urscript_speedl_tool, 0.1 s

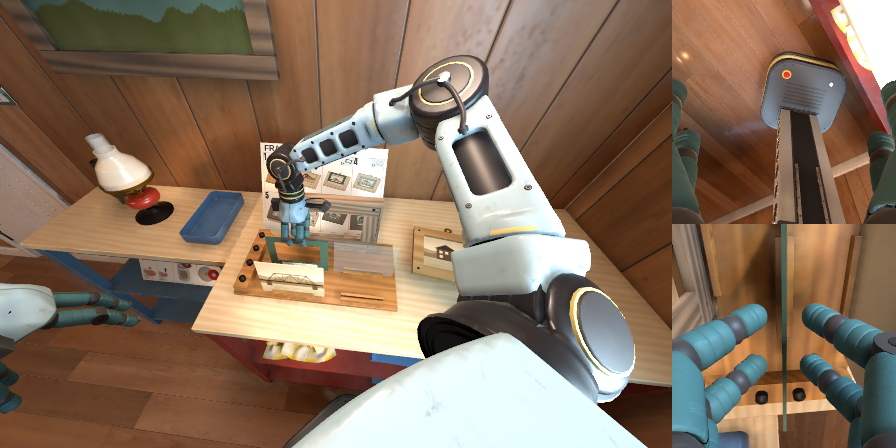R -103 471 396, -1 100 -9, -11 -9 -99, 20, tips 19 -18 131, 19 19 131, -19 19 131, -19 -20 131. L -372 350 91, 0 100 0, 66 0 75, 112, tips 19 66 131, 19 -66 131, -19 -66 131, -19 66 131. Base. Head -36 46. Camera 618, 0 73 69, 100 0 0

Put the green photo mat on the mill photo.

speedl(in_tool([0.001, -0.001, 0.020, 0.00, 0.00, 0.00]), a=5) # right
rq_move(230) # right
set_thumb([0.000, 0.016, 0.000]) # right
set_index([0.000, -0.014, 0.000]) # right
set_middle([0.000, -0.014, 0.000]) # right
set_ring([0.000, 0.011, 0.000]) # right
speedl(in_tool([0.000, 0.000, 0.000, 0.00, 0.00, 0.00]), a=5) # left
rq_move(0) # left
set_thumb([0.000, 0.000, 0.000]) # left
set_index([0.000, 0.000, 0.000]) # left
set_middle([0.000, 0.000, 0.000]) # left
set_ring([0.000, 0.000, 0.000]) # left
set_base([0.000, 0.000, 0.00])
set_head([0.00, 0.00])
